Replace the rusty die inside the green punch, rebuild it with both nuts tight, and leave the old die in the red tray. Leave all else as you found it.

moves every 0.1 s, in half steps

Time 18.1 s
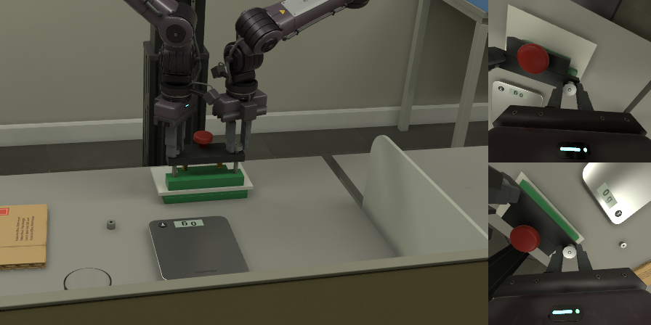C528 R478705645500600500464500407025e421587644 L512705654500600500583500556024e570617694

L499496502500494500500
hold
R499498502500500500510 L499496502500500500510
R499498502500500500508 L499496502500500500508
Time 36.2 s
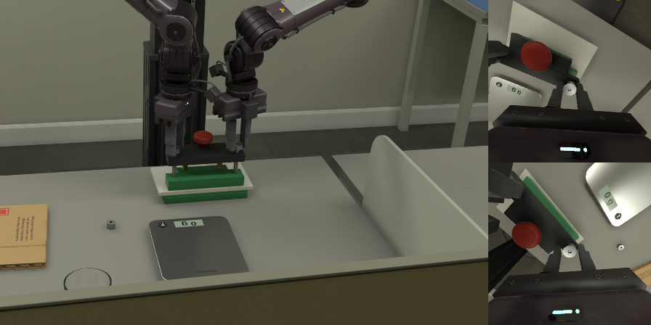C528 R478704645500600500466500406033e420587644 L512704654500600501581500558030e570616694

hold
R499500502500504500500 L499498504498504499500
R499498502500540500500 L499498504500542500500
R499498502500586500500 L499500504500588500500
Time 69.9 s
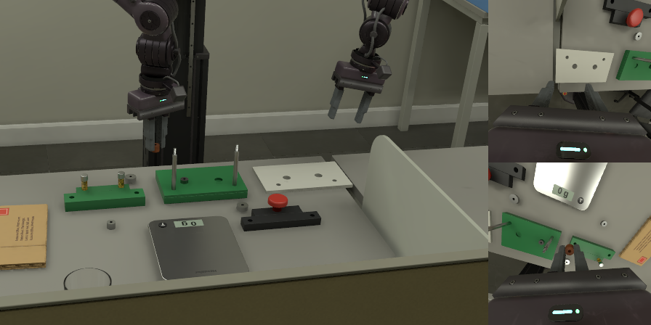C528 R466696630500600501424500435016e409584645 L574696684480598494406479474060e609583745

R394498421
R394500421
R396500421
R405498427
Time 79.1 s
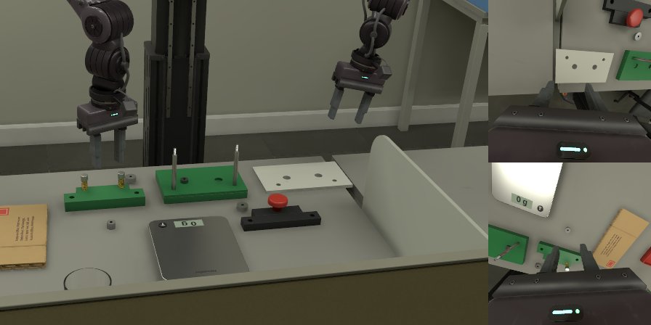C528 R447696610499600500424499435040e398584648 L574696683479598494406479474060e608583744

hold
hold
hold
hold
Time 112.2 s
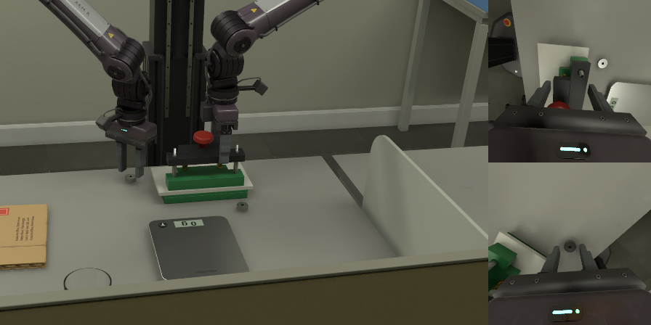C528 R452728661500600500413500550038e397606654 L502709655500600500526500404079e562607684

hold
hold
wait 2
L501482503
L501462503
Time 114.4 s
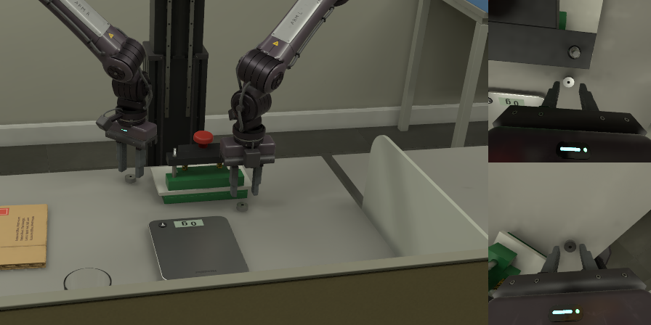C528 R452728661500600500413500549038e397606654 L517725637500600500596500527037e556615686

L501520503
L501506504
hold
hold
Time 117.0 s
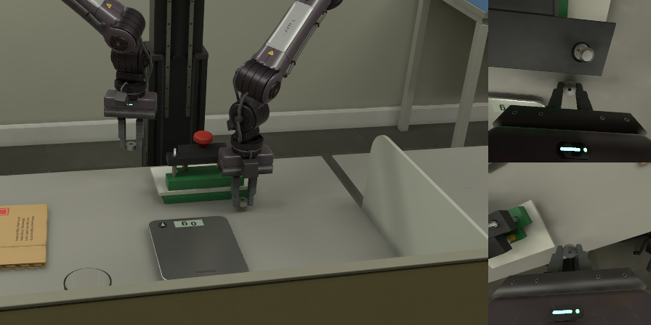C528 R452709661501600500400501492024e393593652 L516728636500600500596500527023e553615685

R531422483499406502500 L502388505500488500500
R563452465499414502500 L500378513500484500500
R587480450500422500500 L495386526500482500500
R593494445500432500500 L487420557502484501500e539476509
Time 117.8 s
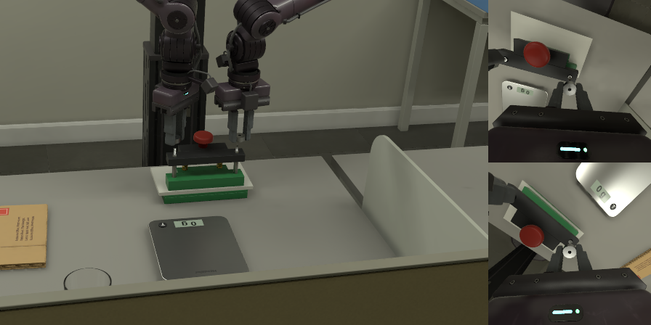C528 R478698645500600500453500412024e418584643 L512698653500600500589500545023e572606689

R501500498501498498500 Le500502500
L497500501
L499500502
hold
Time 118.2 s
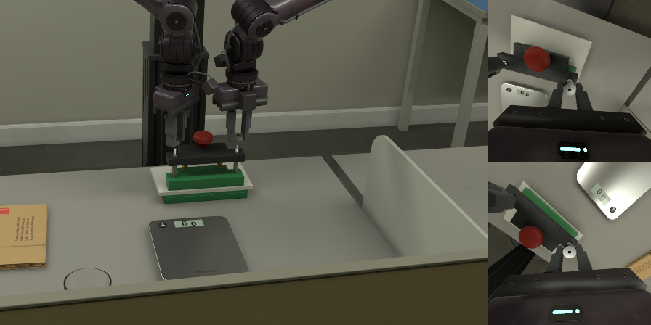C528 R478698644500600500454501411024e418584643 L512699654501600500589499545023e571607689

hold
R499498504
R498500506
R499500504
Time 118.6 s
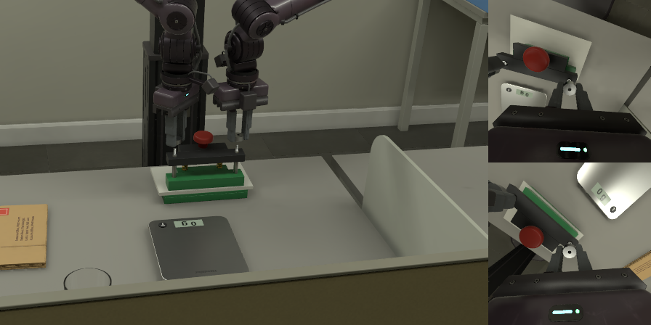C528 R478698645500600500454500411024e418585643 L512699654501600500589500545023e572607689

hold
hold
R499504502 L499502502499498502500
R499508502 L497508501
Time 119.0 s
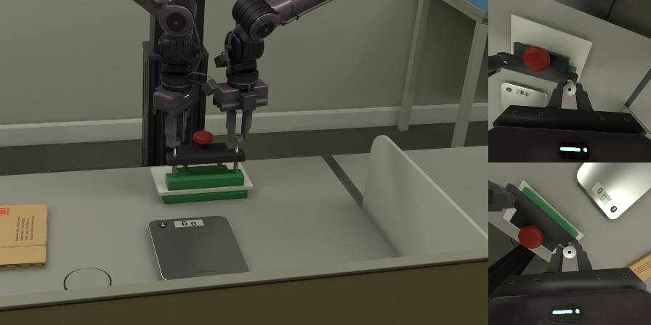C528 R478699645500600500453501411024e418585643 L512699654500600500589500546023e572607689

R501508503 L499508502500500500500
R499508502 L499508502
R499510502 L499508502
R499508502 L501508503
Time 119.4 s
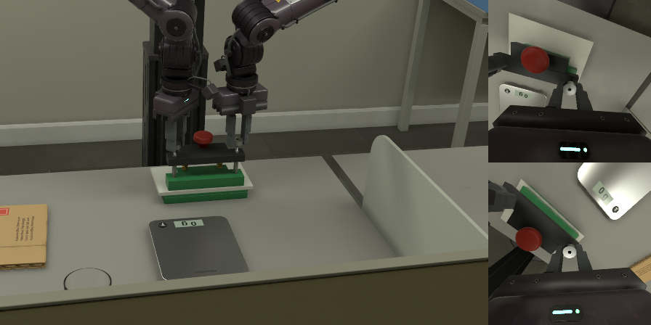C528 R478702645500600501454501411024e419586643 L512701654500600500589500546023e571608689

R499504502497500501500 L501504503
hold
R499498502500500500500
hold
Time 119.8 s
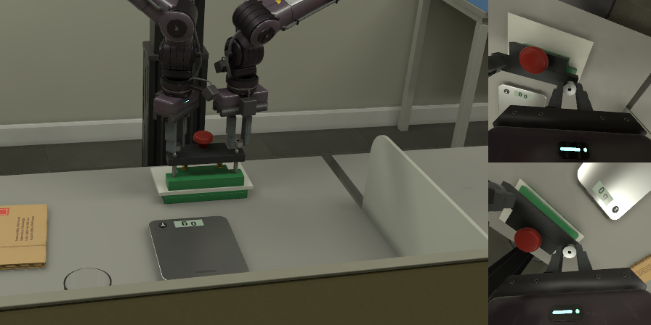C528 R478702645500600500454500411024e419587643 L512702654500600500589500546023e571608690

hold
hold
L497498501
R500498500
hold
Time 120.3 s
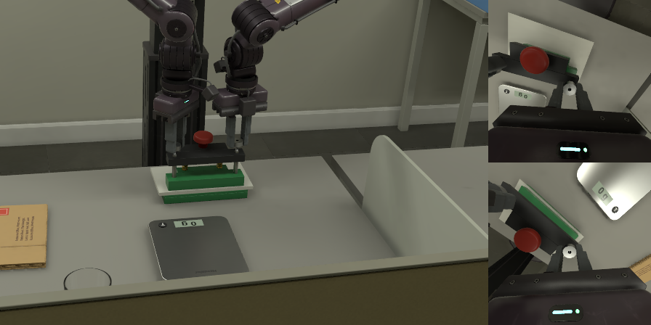C528 R478702645500600500454500411024e419587643 L511702654500600500589500546023e571608689

hold
R499502502500490500500 L499504502500490500500
R499508502500482500500 L497508501500482500500
R499508502500482500500 L497508501500482500500e494524511
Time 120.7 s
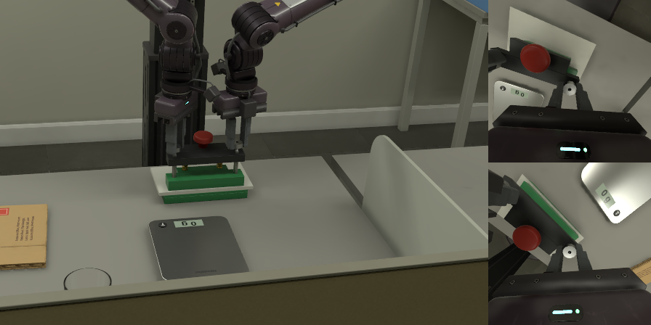C528 R478703645500600500461500408024e420587643 L511703654500600500585499553023e570609690

R499506502500494500500e499512502 L497506501499494502500e496532518
R499504502500540500500e485530506 L499504502499540502500e500512506
R498502499498590499500 L497500501497590501500
R498502499498614499500 L497500501498612499500
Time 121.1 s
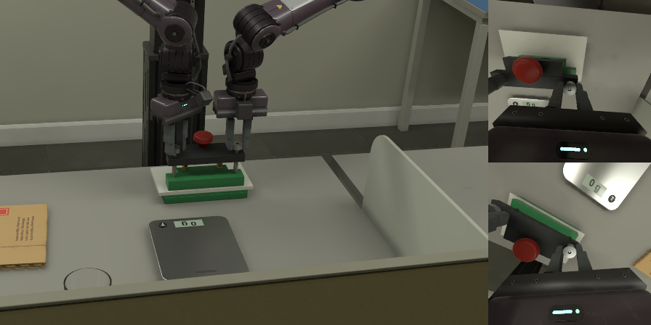C528 R478704645500600500427500431024e417591644 L512704654500600500599500514023e570611691

R497502501500618500500 L497500501500616500500
R497502501500618500500 L497500501500616500500e496468482
R499502502500618500500 L497500501500618500500
R499502502500618500500 L497500501500616500500
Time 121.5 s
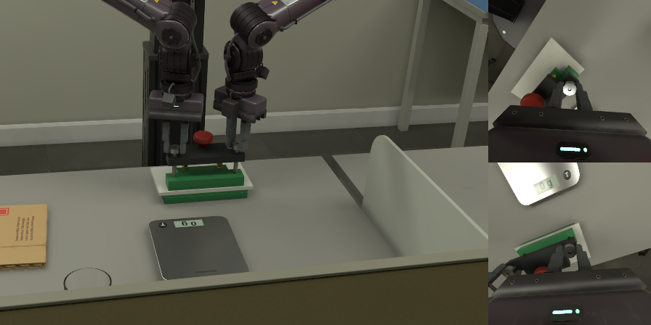C528 R478704644500600500401500514024e413599647 L512704654500600500573500432023e570605687

R499502502500618500500e495520507 L497500501499616502500e493468483
R499502502500618500500 L497500501499616502500
R499502502500616500500 L497500501500616500500
R499502502500618500500e492526510 L497500501500616500500e485466482
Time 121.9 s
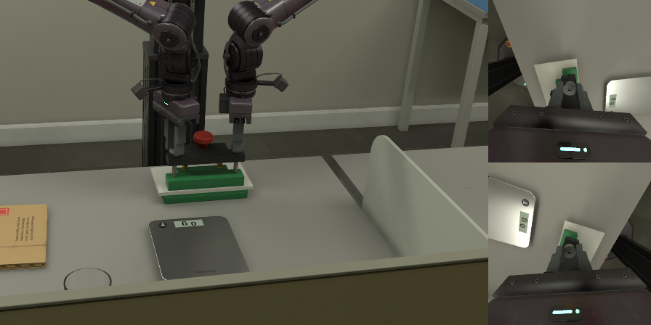C528 R478704645500600500448500585024e410604649 L512704654500600500493500400023e568598684

R499502502500618500500 L497500501500616500500
R499502502500618500500 L497500501500616500500
R499502502500618500500 L497500501500616500500e479462482
R499502502500618500500 L497500501500616500500
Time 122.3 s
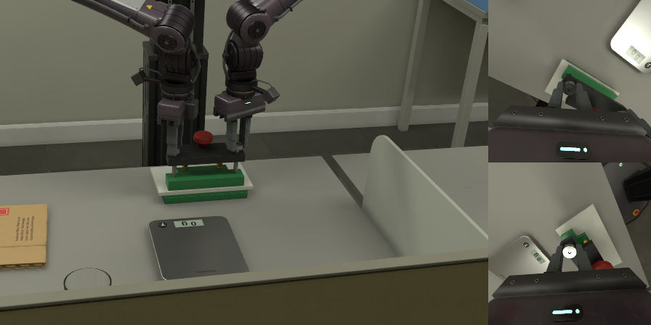C528 R478704645500600500534500594024e409610651 L512704654500600500418500443023e565590680

R500502500498618499500e499518510 L497500501500618500500e484478490
R500502500498618499500e500510506 L497500501500616500500e491492495
R500502500500618500500 L497500501500616500500e496502499
R500502500500618500500 L497500501500616500500e496502499
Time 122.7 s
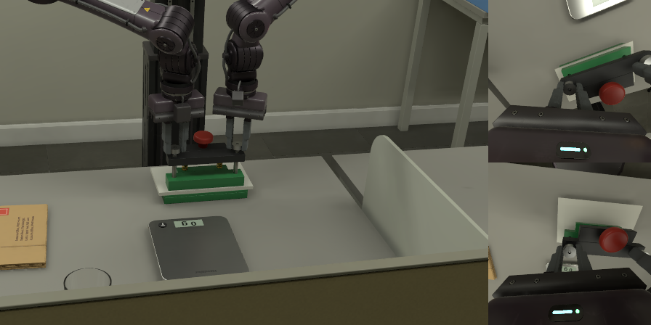C528 R478704645500600500594500533024e408614654 L512704654500600500404500528023e563587679

R500502500498610499500 L497500501500608500500e496504499
R500502500498568499500 L497500501500568500500
R500500500500524500500 Le498506499
hold
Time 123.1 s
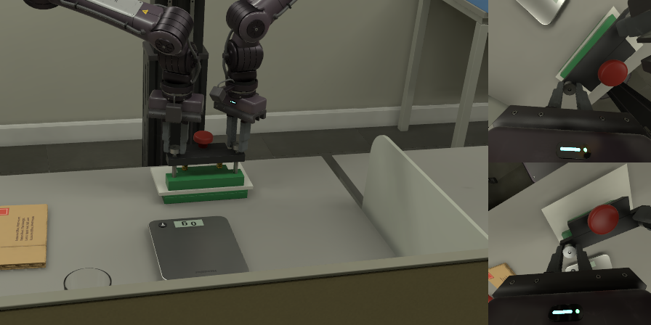C528 R478704645500600500600500492024e408617655 L512704654500600500423500564023e563587679

hold
R500502500498500499510 L497500501500500500510
R500502500498500499509
hold
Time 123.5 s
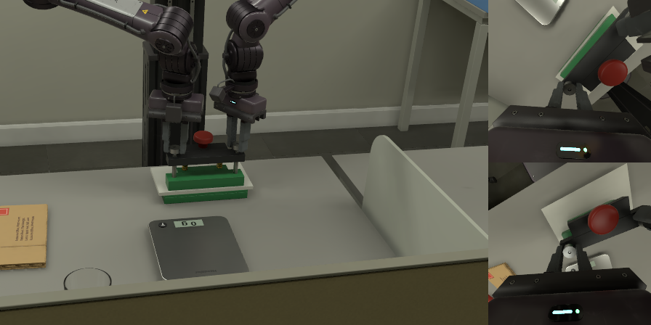C528 R478704645500600500600500492024e408617655 L512704654500600500424500564023e563587679

hold
hold
hold
R499496504500492500500 L501498503500490500500
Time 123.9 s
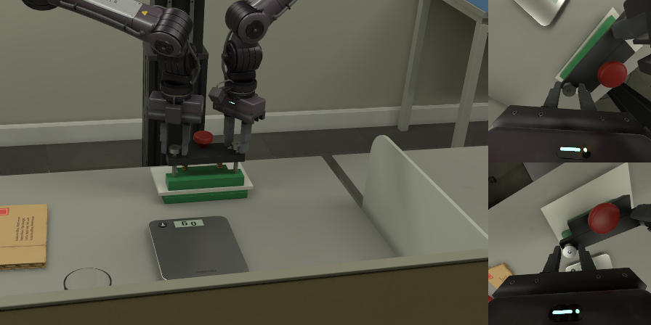C528 R478704644500600500600500493033e408617655 L511704653500600500423500564033e563587679

R499496504500452500500 L501498503500450500500
R501498503500408500500 L501498503500406500500
R502500501500388500500e510474484 L501500503500386500500
R501498503500384500500 L501500503500384500500
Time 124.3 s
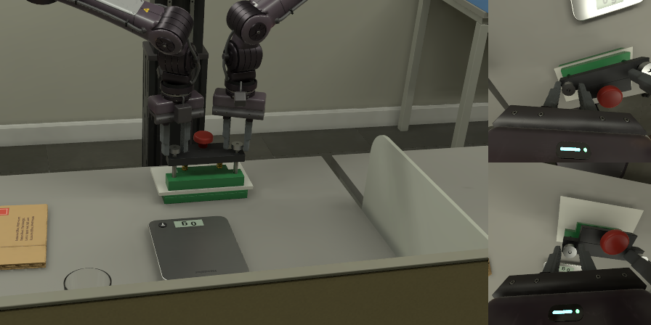C528 R478704645500600500587500549033e408614653 L511704653500600500400500509033e566593681

R501498503500384500500 L501500503500386500500
R499500504500384500500 L501498503500384500500
R499498502500384500500e512472485 L499498502500384500500
R499498502500384500500 L499500502501384498500
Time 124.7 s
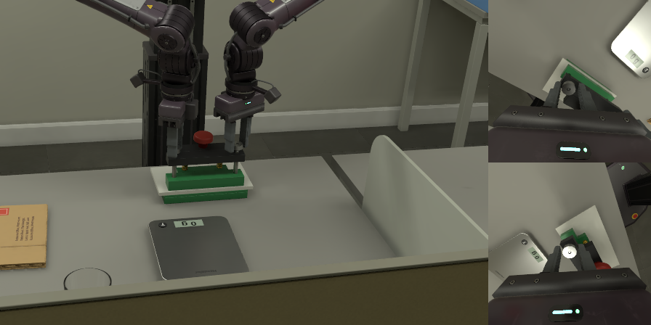C528 R478704645500600500506500600033e409608651 L511704653500600500438500421033e569601685

R499498502500384500500 L501500503501384498500
R499500502500384500500 L501498503500384500500e504526514
R501498503498384499500 L499498502500384500500
R501498503498384499500e517472487 L499500502500386500500
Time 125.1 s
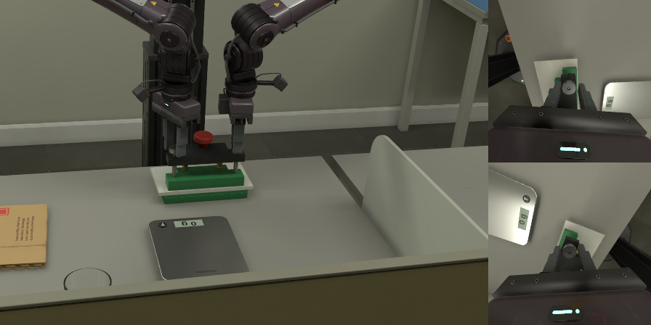C528 R478704645500600500426500567033e411602648 L511704653500600500522500402033e570608689

R499498502500384500500 L501500504500384500500
R499498502500384500500 L499498502498384499500e499510504
R501498503500384500500 L499498502500384500500e496500499
R499498502500384500500 L497498501500384500500e497498497
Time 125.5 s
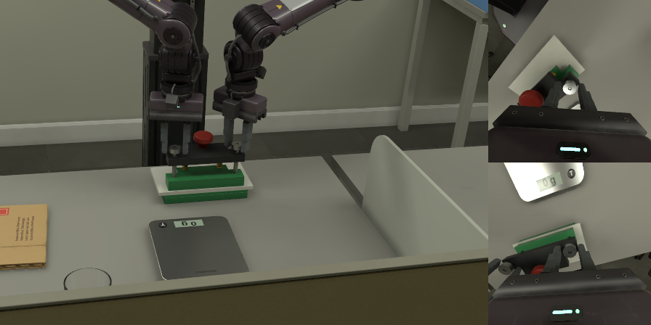C528 R478704645500600500401500485033e415596645 L511704653500600500590500456033e570611691

R500498500500384500500e525466490 L499500504500384500500
R499498502500386500500 L499498502500386500500
R499498502498386499500 L501498503500384500500
R499500502498392499467e514484496 L501500503500392500467e494520511
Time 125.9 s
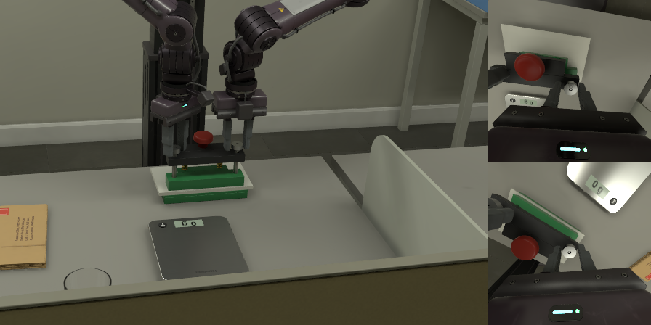C528 R478704645500600500449500414033e419589644 L511704654500600500591500541033e570616693

R499498502500434500500 L501500503500434500500
R499498502500478500500 L499498502500478500500
R499500502500496500500 L499498502500496500500
hold
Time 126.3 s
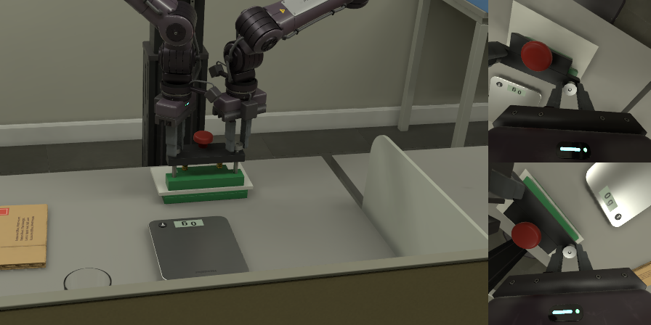C528 R478704645500600500467500406025e420587643 L512704654500600500581500558025e570617694

hold
R499500502500508500500 L497500501500510500500
R499500502500550500500 L497500501500550500500
R499500502500594500500 L497500501500592500500
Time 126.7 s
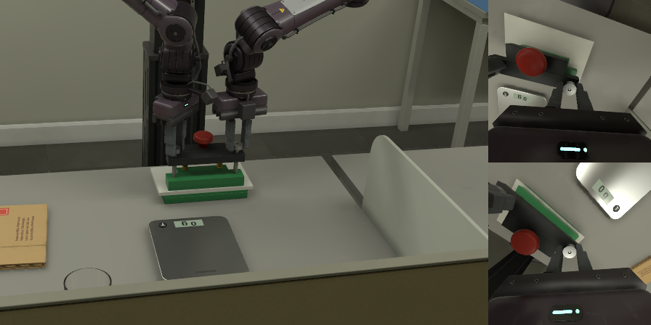C528 R478704645500600500443500418025e419589644 L512704654500600500594500535024e570616694

R499500502500614500500 L497500501500614500500e500472481
R499500502500616500500 L497500501499618502500
R499500502500616500500 L497500501499616502500
R499500502500616500500 L497500501500616500500
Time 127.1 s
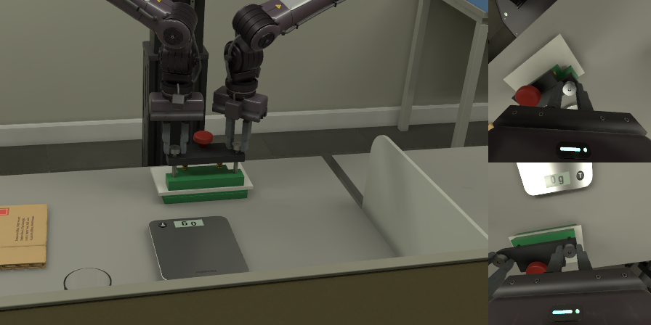C528 R478704645500600500400500492025e414597646 L512704654500600500587500450024e570610690

R499500502500616500500 L497500501500616500500e494468481
R499500502500616500500 L497500501499616502500
R499500502501616498500 L497500501500616500500
R499500502500616500500e492526510 L497500501500616500500e490466480
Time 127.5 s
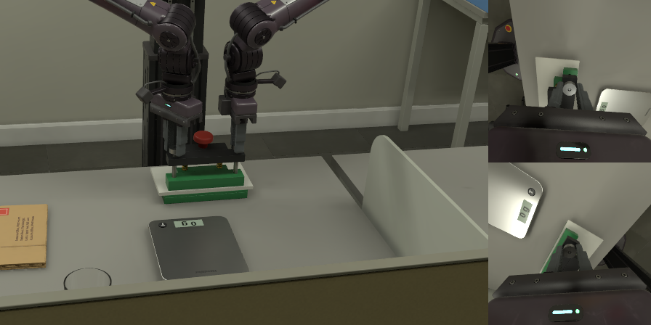C528 R478704645500600500431500572025e411604649 L512704654500600500516500401024e569604687

R499500502500616500500 L497500501500618500500
R499500502498616499500 L497500501500618500500
R499500502500616500500 L497500501500616500500
R499500502500616500500e496522511 L497500501500616500500e481464481
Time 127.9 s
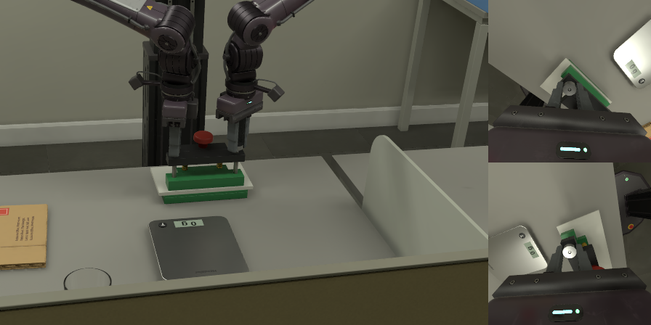C528 R478704645500600500513500599025e409610651 L512704654500600500433500426024e568596683

R499500502498616499500 L497500501502616501500
R499500502500616500500e500512506 L497500501500616500500
R499500502500616500500e502502501 L497500501500616500500
R499500502498616499500 L497500501500616500500e484480490
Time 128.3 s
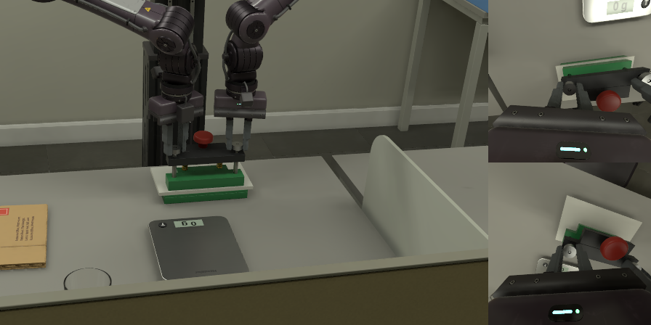C528 R478704645500600500585500553025e408612653 L512704654500600500400500506024e563588679

R499500502500616500500 L497500501500616500500e496500499
R499500502500608500500 L497500501500608500500e498502499
R499500502500566500500 L497500501499566502500
R499500502500524500500
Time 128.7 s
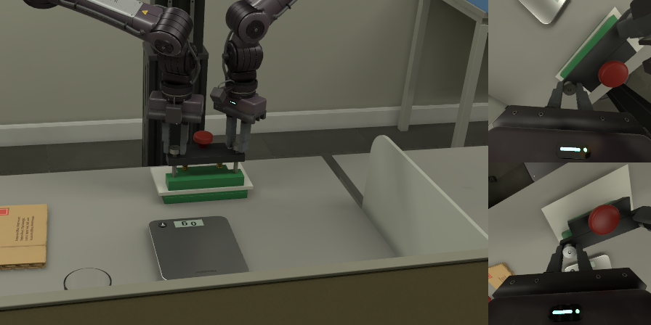C528 R478704645500600500600500492025e408616655 L512704654500600500423500564024e563587679

L497500501500504500500
hold
hold
R499500502500500500510 L497500501499498502510
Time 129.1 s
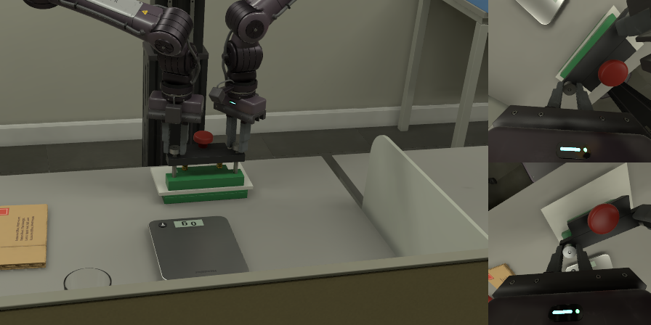C528 R478704645500600500600500492025e408616655 L512704654500600500424500564024e562587678

R499500502500500500508 L497500501499498502509
L497500501500498500500
hold
hold
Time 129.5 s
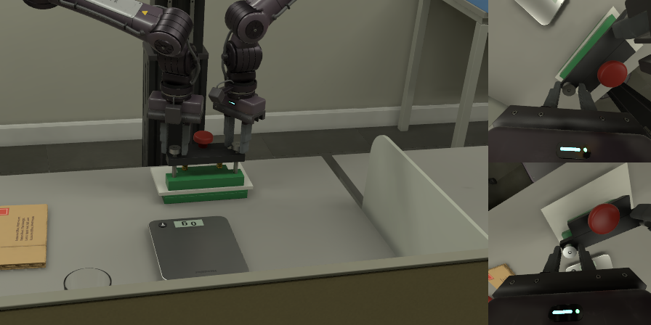C528 R478704645500600500600500492033e408617655 L511704653500600500423500564033e562587678

hold
R501498503500492500500 L501498503500492500500
R501498503500450500500 L501498503500450500500
R501498503498406499500 L501498503500406500500
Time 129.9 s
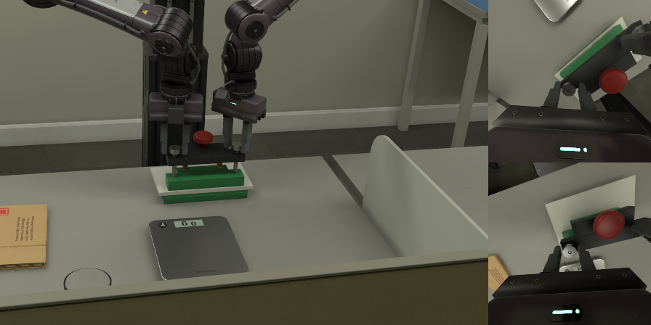C528 R478704645500600500598500518033e408616655 L511704653500600500409500542033e563588679

R499498502500388500500e507476486 L501500503500388500500
R500498500500384500500 L501500503500384500500
R501498503500384500500 L501500503498384499500
R501500504500384500500e512474485 L501500503498384499500
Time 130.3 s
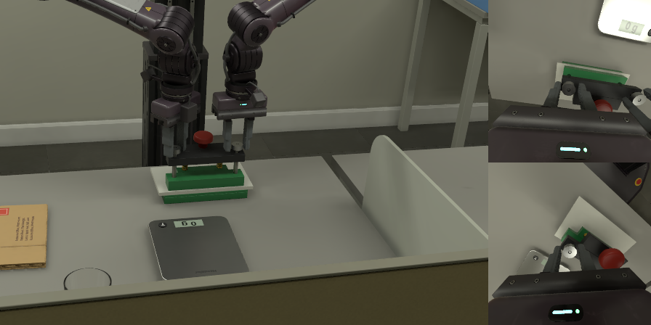C528 R478704645500600500548500587033e409611652 L511704653500600500410500456033e568597683

R499498502500384500500 L499498502500384500500
R500498500498384499500 L499498502500384500500
R499498502500384500500 L501500503500384500500
R499498502500384500500e516470484 L499500502500384500500e502528513
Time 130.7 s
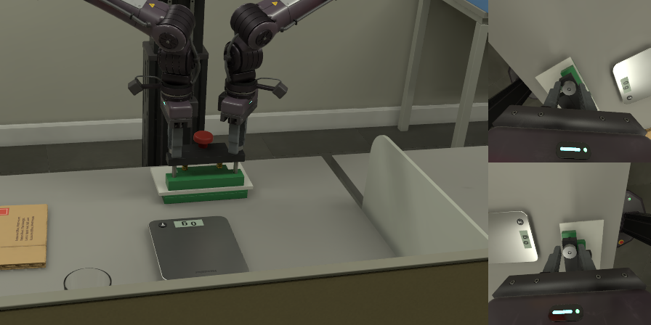C528 R478704645500600500462500593033e410605649 L511704653500600500478500402033e570605687

R501498503500384500500 L499498502500384500500
R501498503500384500500 L501498503500384500500
R499498502500384500500 L501500503500384500500
R499498502498384499500e519468488 L499500502500384500500e496514505
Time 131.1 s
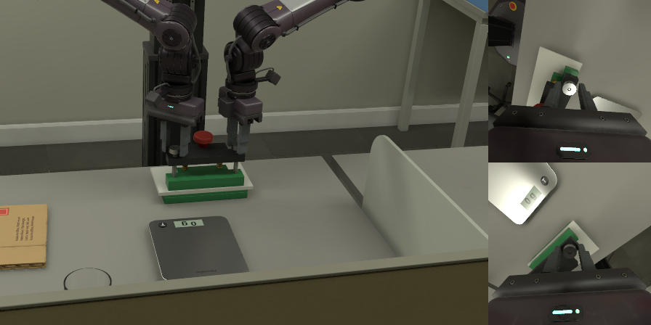C528 R478704645500600500404500529033e413599646 L512704654500600500562500422033e571612691

R499498504498384499500 L499498504500386500500e494502498
R499498502500384500500 L497496501500386500500e495496496
R499500502500384500500 L499500502500384500500e496504501
R499500502500384500500 L499500502500384500500
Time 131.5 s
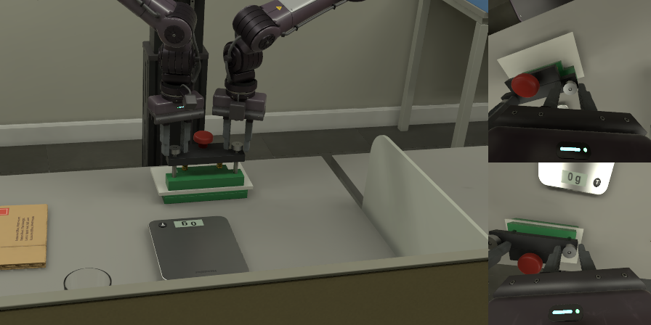C528 R478705645500600500417500444033e418591644 L511704653500600500600500498033e570612691

R501498503500384500500e521476495 L499498502500384500500
R501498503500392500467e511490498 L501498503500392500467
R499498502500434500500 L501500503500432500500
R499498502500478500500
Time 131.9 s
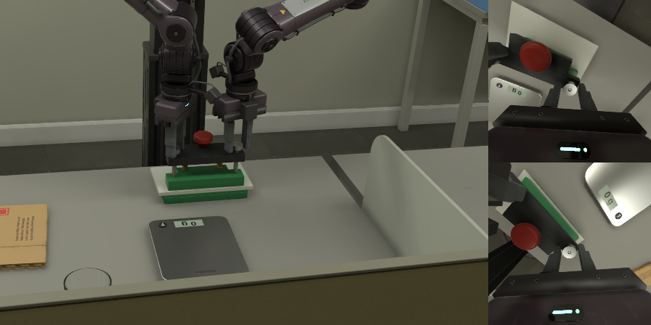C528 R478704645500600500466500406026e420587643 L511704653500600500581500558033e570617694

R499498502
hold
L497498501
R499500502500508500500 L497498501500508500500
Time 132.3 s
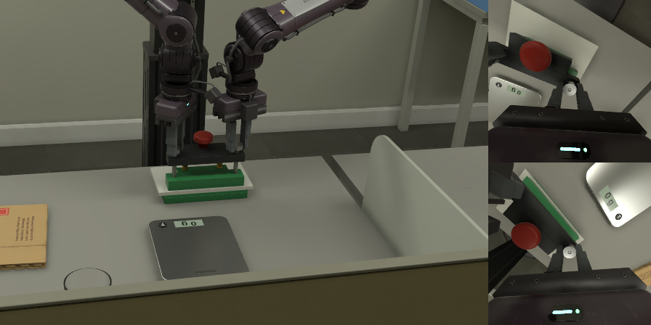C528 R478704645500600500466500406023e420587643 L512705654500600500582500557024e570617694

R499500502500550500500 L497498501500550500500
R499500502500594500500 L497498501499594502500e501474484
R499500502500612500500 L497498501500612500500
R499500502500616500500 L497498501500616500500
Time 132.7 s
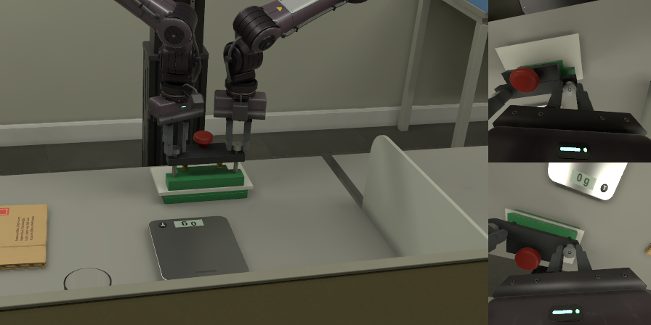C528 R478704645500600500420500440023e417593645 L512705654500600500600500502024e570613692

R499500502500616500500 L497498501499616502500
R499500502500616500500 L497498501499616502500e498470482
R499500502500616500500 L497498501500616500500
R499500502500616500500e495526509 L497498501500616500500
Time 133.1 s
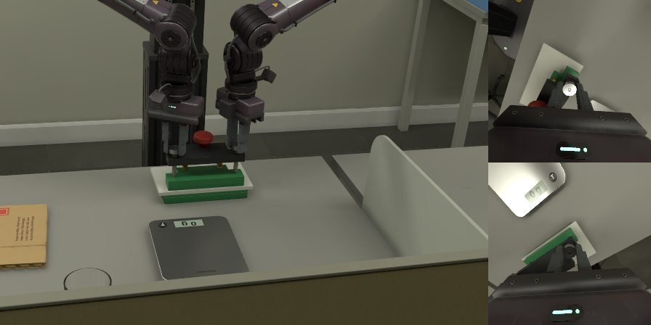C528 R478704645500600500407500536023e412600647 L512705654501600500556500417024e570607688

R499500502500616500500 L497498501499616502500
R501500503500616500500 L497498501499614502500e490464480
R501500503500616500500 L497498501500614500500
R501500503500614500500 L497498501500616500500
